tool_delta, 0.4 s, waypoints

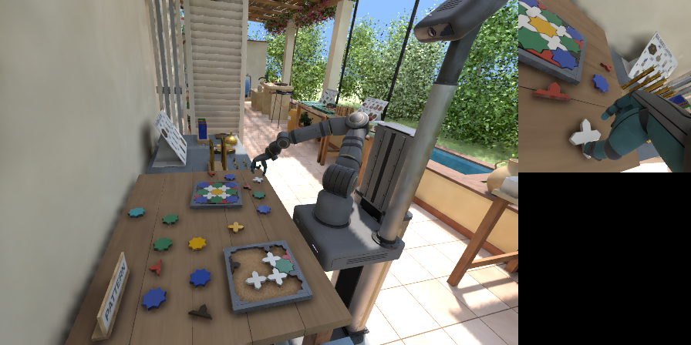R 30 511 1059, 0 100 0, -92 0 39, 26, tips 13 12 104, 13 66 105, 5 36 62. Base. Camera 561, 3 43 90, 100 -7 0

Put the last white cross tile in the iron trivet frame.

R495501538500500501501t500500500i500501500m500500500
